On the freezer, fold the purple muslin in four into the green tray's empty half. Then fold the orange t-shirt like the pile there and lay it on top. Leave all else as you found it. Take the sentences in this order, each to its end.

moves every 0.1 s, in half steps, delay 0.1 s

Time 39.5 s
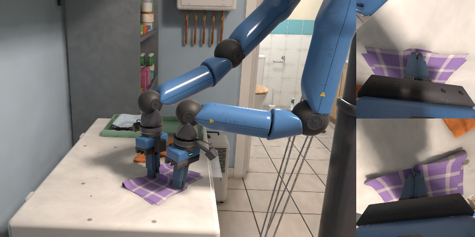C517 R483626508505600495568500574005e542535549 L502626490490599509432500427003e588567479

hold
R502508501 L500508500
hold
L500506500
R502506501
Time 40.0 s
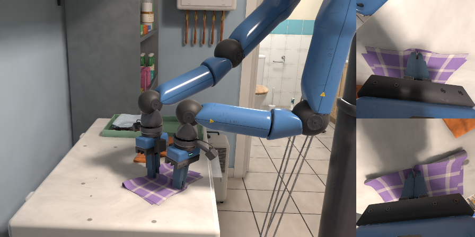C517 R483626508505600495568500574005e541534549 L503626490490599509432500427003e588567479

hold
L500508500
R502508501
L500506500
hold
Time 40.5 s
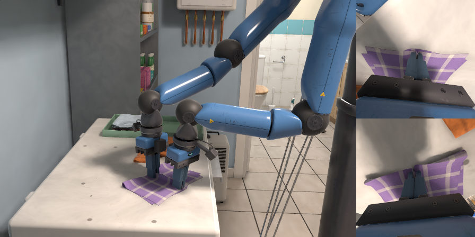C517 R483626508505600495568500574005e541534549 L502626490490599509432500427003e588567479

hold
R502506501
L500508500
hold
R502508501
L500506500
hold
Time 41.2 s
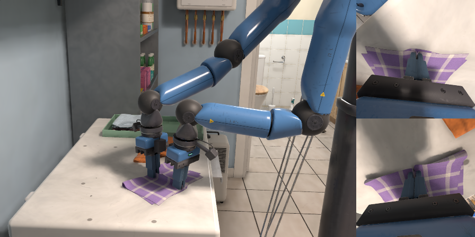C517 R483626508505600495568500574005e542535549 L502626490490599509432500427003e588567479

hold
R502506501 L500508500
hold
L500506500
R502508501
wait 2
L500508500
R502506501
hold
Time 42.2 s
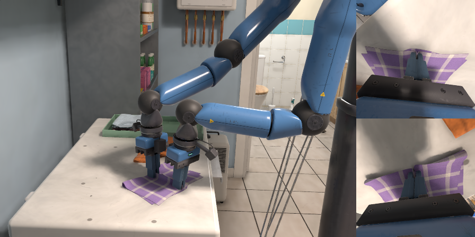C517 R483626508505600495568500574005e542535549 L502626490490599509432500427003e588567479

L500506500
R502508501
hold
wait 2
R502506501 L500508500
hold
